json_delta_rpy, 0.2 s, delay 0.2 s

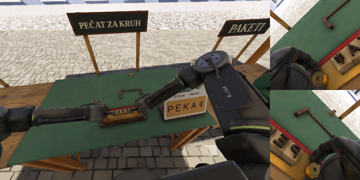R 479 -101 48, -2 -1 -100, 100 -5 -2, 31, tips 11 18 104, 20 60 105, 5 63 105, -8 34 51, -18 33 45. L 481 107 49, -2 -1 -100, -100 -3 2, 28, tips 12 -19 105, 20 -60 106, 5 -60 104, -8 -34 48, -18 -34 43. Base. Camera 133 -13 612, 68 -13 -73, -19 -98 0

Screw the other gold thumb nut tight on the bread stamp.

{"right": {"position": {"x": -0.2, "y": -1.0, "z": -0.1}, "rotation": {"roll": 0.1, "pitch": -0.4, "yaw": 15.7}, "grip": 0.25, "thumb": {"thumb_x": -0.4, "thumb_y": 3.4, "thumb_z": -0.5}, "index": {"index_x": 0.0, "index_y": -2.1, "index_z": 0.0}, "middle": {"middle_x": 0.0, "middle_y": -2.7, "middle_z": 0.0}, "little": {"little_x": -0.2, "little_y": 0.1, "little_z": 0.9}}, "left": {"position": {"x": 1.5, "y": 4.3, "z": 1.7}, "rotation": {"roll": 1.0, "pitch": -0.8, "yaw": 26.6}, "grip": 0.24, "thumb": {"thumb_x": 0.0, "thumb_y": -2.4, "thumb_z": 0.0}, "index": {"index_x": 0.1, "index_y": 0.4, "index_z": 0.1}, "middle": {"middle_x": 0.0, "middle_y": -2.3, "middle_z": 0.2}, "ring": {"ring_x": 0.0, "ring_y": -0.5, "ring_z": 2.0}, "little": {"little_x": 0.0, "little_y": 0.0, "little_z": 2.0}}}
